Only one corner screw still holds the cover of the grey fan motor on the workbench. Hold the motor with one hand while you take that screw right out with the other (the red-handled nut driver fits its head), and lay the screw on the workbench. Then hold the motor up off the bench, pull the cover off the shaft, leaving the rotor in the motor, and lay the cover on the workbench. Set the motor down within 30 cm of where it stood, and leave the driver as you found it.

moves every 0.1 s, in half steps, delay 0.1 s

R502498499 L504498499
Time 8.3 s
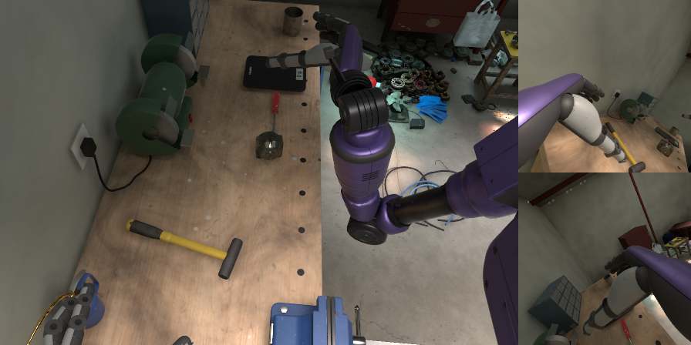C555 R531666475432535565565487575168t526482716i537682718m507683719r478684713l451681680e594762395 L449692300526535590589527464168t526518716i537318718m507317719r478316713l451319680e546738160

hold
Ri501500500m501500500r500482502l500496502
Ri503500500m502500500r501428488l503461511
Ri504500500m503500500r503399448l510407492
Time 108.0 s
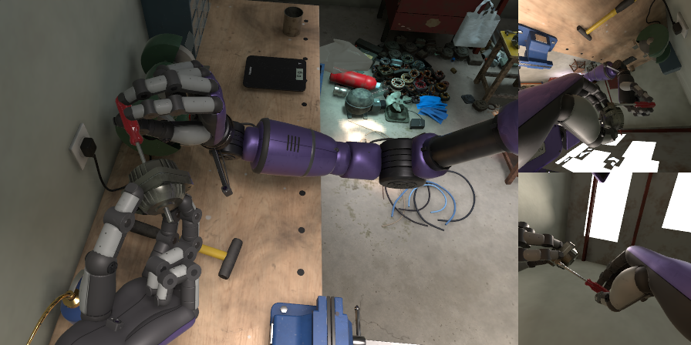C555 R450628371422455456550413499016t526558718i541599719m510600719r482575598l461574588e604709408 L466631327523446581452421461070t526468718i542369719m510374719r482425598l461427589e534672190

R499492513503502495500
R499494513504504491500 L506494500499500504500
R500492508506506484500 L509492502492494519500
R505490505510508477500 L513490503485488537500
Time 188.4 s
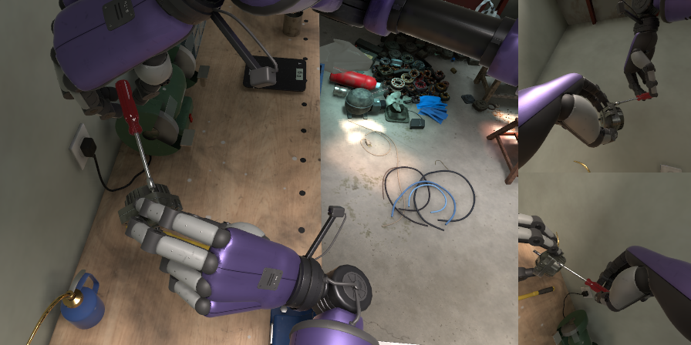C555 R449618369481590540407496465016t527558718i541599719m512600719r482575598l461574588e553609440 L464648331412512546535582546070t525468718i542370719m510374719r482425598l461427589e526658195

R502510499497496505500
R502510499497496505500
R501508502492496502500
R500510506485494500500
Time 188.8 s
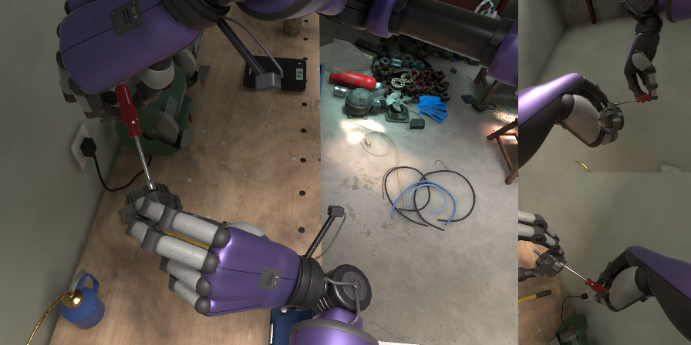C555 R448620369477590536408492462016t527558718i541599719m512601719r482575598l461574588e556613444 L464648331412512546535582546070t525468718i542370719m510374719r482425598l461427589e526658195

R499514511481492499500
R497516511477492500500 L504496501
R498514509480494503500
R502508506486494508500
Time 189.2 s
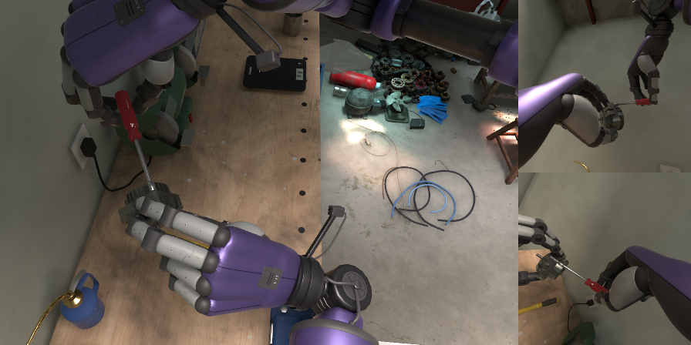C555 R447624370477594523410488459016t527558718i541599719m512600719r482575598l461574588e560618448 L464648331412512547535582545070t525468718i542370719m510374719r482425598l461427589e526658195

R507502502491496513500t508546481i496477490 L506494498504502493500
R511500501491496515500 L510492499509506481500
R511498501491494521500 L515488500516510467500e504510484
R513500503488492526500 L516486500521514455500e505512480
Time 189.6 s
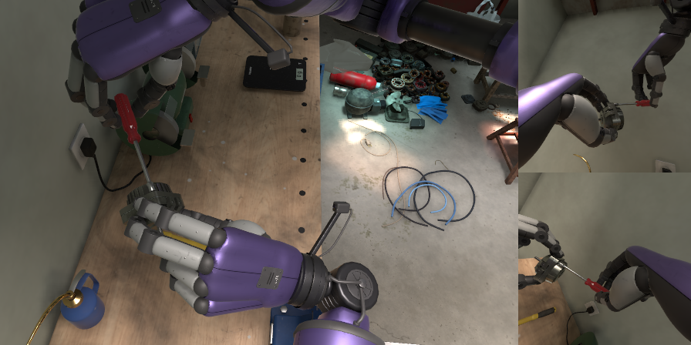C555 R447625370464592514414474456016t527559717i542600719m512600719r482575598l461574588e570626456 L465648331417521551548573549070t525468718i542370719m510374719r482425598l461427589e527660193

R514500507485492531500 L517482502524516448500e506514478
R514502507485490531500 L515482502524516448500t508449487e508514477
R512504507485490531500 L512480499524514450500e507512480
R512504505483490531500 L512480497524514450500e507512480
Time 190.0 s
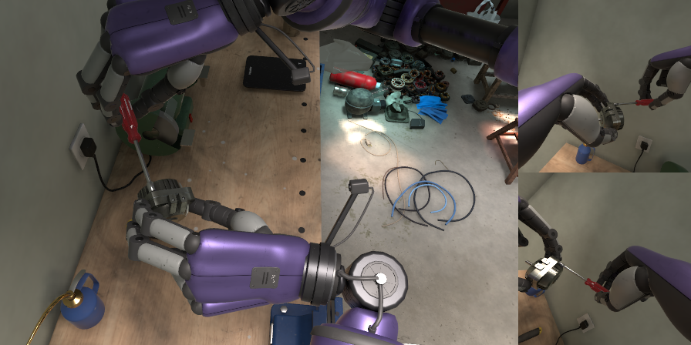C555 R448624370443582502426451454016t527559717i542600719m512600719r482575598l461574588e587636466 L469647333437541566578537551070t526468718i542370719m510374719r482425598l461427589e528663189

R510506506483490529500 L509480496524514450500e505510480
R510506508485492529500 L509478496524516450500e507510480
R510508506485492531500 L507480494522516451500e506510482
R508508506485492531500i495477491m498480491e550550503 L502478493522514451500e504508484
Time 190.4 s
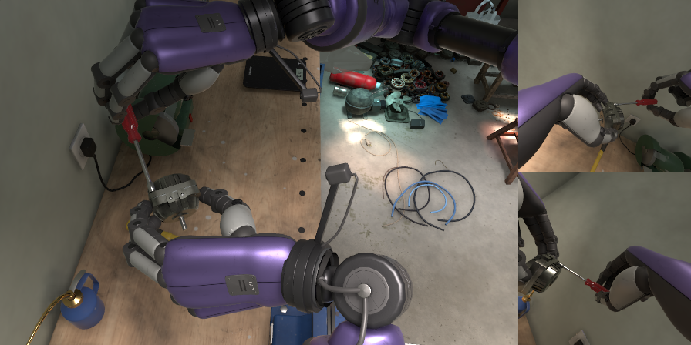C555 R448625370426567490443430456016t527559717i542599719m512601719r482575598l461574588e605646471 L472644333465549580590493543070t526468718i542370719m510374719r482425598l461427589e529665186

R508508506485490529500e543544499 L500480492524514450500e505508486
R508506506485490529500e534552489 L498480494524516450500e508510490
R507510504485492529500e524572473 L497484490524516450500e506510492
R505512503485492531500e514596453 L496484491524514450500e493486475
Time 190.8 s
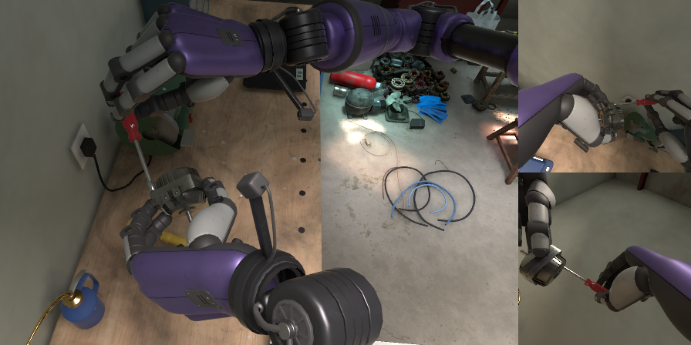C555 R449624371414546478465415460016t527559717i542599719m512601719r482575598l461574588e618657471 L474640333494542591583451528070t526468718i542370719m510374719r482425598l461427589e531667185

R502514501485492529500e507614434 L494488491524514450500e478456450
R503512503483492529500e500616421 L491486490524516450500e472440435
R502512501483494529500e494608415 L488486487524516448500e482458457
R502512501483494529500e484600409 L486486485524516448500e496490493
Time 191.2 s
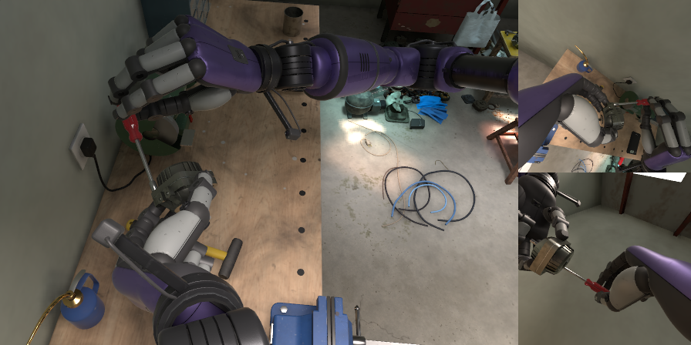C555 R450625371408522467489406468016t527559717i542599719m512601719r482575598l461574588e624679458 L474636332518522596558419508070t526468718i542369719m510374719r482425598l461427589e527658174

R501512502483494529500e475590407 L487490489524518448500t506450487e501504512
R499514502485492529500e466574412 L488496493524516450500e497498511
R497512503485492529500e459562414 L486498493524514450500e499502521
R496510499485492529500e449550418 L485500491524514448500
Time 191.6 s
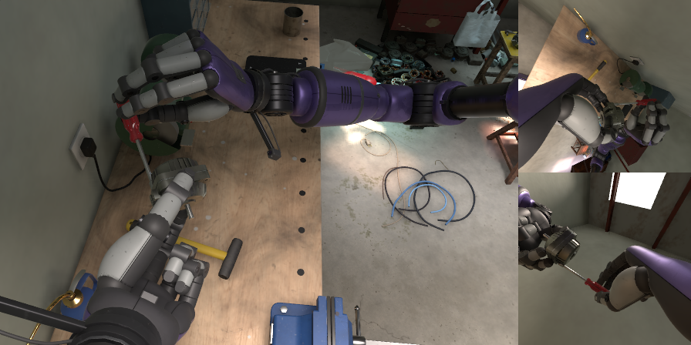C555 R450626372408497460513403478016t527558717i542600719m511600719r482575598l461574588e622696442 L472632330534494594521403487070t526468718i542369719m510374719r482425598l461427589e527659175

R498508499485492529500e440540421 L486502493524516448500
R494510502485492529500e433530425 L486504495525514448500
R494510502485492529500e425520429 L489506497525514448500
R495508497484492527500e419510430 L491508498525514448500
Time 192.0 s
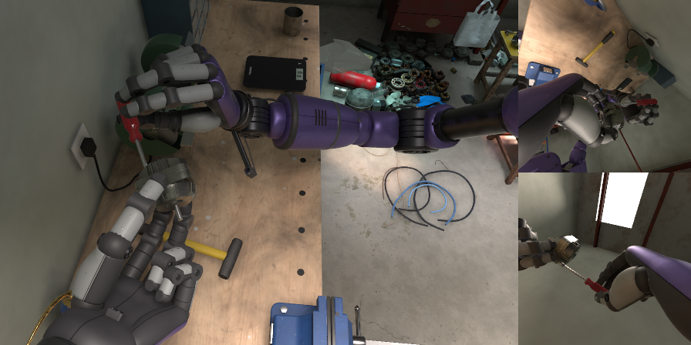C555 R450627372415471456537408489016t528558717i542600719m511600719r482575598l461574588e614703427 L468631327536464586478407470070t527468718i542369719m510374719r482425598l461427589e529664186

R495504495486492524500e421502436 L492506500523512455500
R495502495489492520500 L496506501517510464500
R497500497494496510500 L501504502511506479500t504450487
L505500503
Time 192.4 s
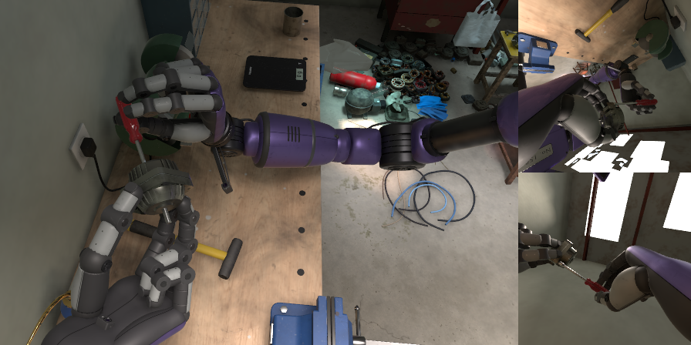C555 R449628372423454455552414499016t527558717i542600719m511600719r482575598l461574588e604705417 L465631326530443577450422462070t527468718i542369719m511374719r482425598l461427589e532668195

R501494498
hold
hold
hold
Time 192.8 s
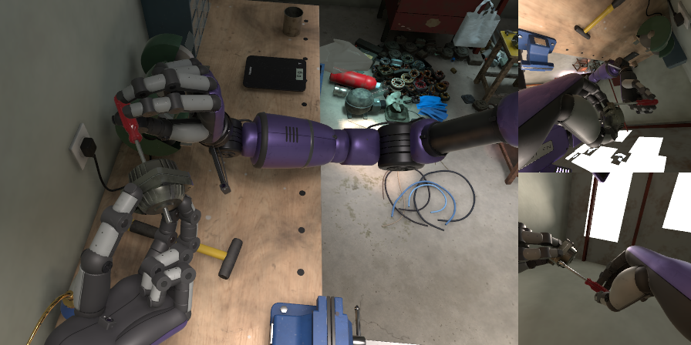C555 R449628372423455455551414498016t527559717i542600719m512600720r482575598l461574588e604704418 L466631327530444577451422462070t526468718i542369719m511374719r482425598l461427589e532668195

hold
R502496499 L507496502
hold
hold
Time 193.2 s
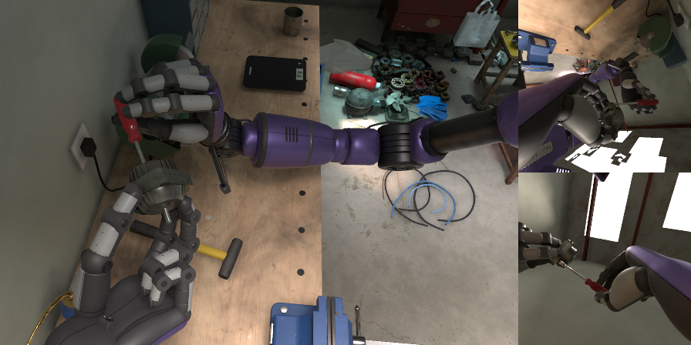C555 R449628372423455455551414498016t527559717i542600719m512600720r482575598l461574588e604704418 L466631327530444577451422462070t526468718i542369719m511374719r482425598l461427589e532668195

hold
hold
R501494504499500498500
R499492511501502496500
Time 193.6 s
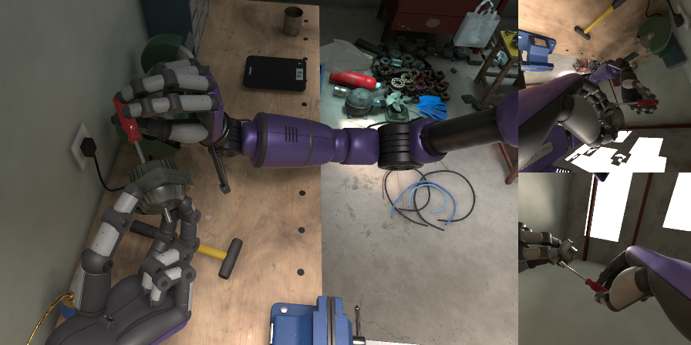C555 R449628372422456455550413499016t527559717i542600719m512600720r482575598l461574588e604704418 L466631327530444577451422462070t526468718i542369719m511374719r482425598l461427589e532668195

R500490515503502495500
R501492512502504493500 L504496501499500502500
R502492508506506484500 L508492500492494519500
R503492503510508475500 L513488501485488537500
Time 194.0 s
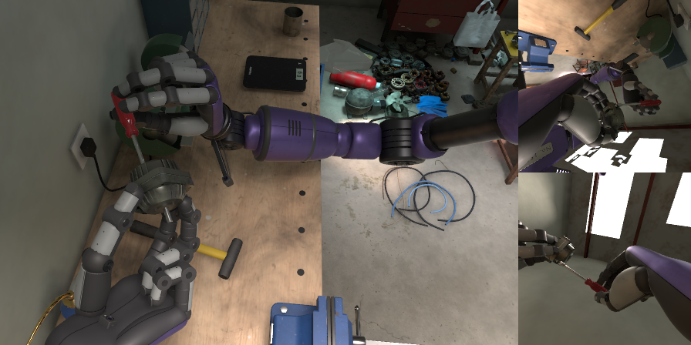C555 R447627374418463455543410495016t528558717i542600719m511600720r482575598l461574588e607703423 L466632327531447579455419463070t526468718i542369719m511374719r482425598l461427589e532668194

R509486502513510470500 L519484501478484549500
R512484499515512469500 L521486503474482557500
R510486497516512467500 L519490503472482557500
R508486498516510467500 L518494504472484557500
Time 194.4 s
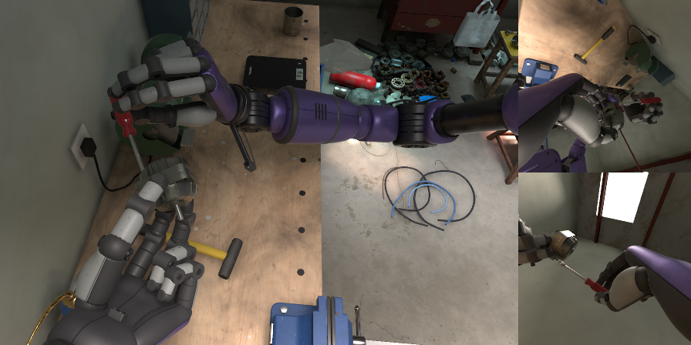C555 R447626374409490459519403482016t528558717i542600719m511600720r482575598l461574588e618698437 L470632329536475590496403475070t526468718i542369719m511374719r482425598l461427589e529664181

R508484498516510467500 L518494504474484557500
R508484498517510469500 L518496506474484557500
R507482496517510469500 L520498507474484557500
R505482497515510469500 L519500508475484554500
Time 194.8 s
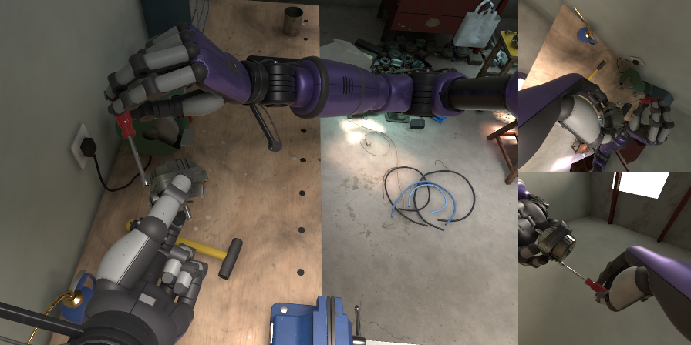C555 R446626373407518467492405471016t528558717i542600719m511600720r482575598l461574588e622683454 L473634331528508596540408496070t526468718i542369719m510374719r482425598l461427589e526656171

R503484497515510469500 L517504508475484554500
R503484497515508469500t506545482m498480490 L515506509476484552500
R503482497515508469500e452374562 L514504507478486549500
R504484499515506471500e447390541 L512506507477488547500
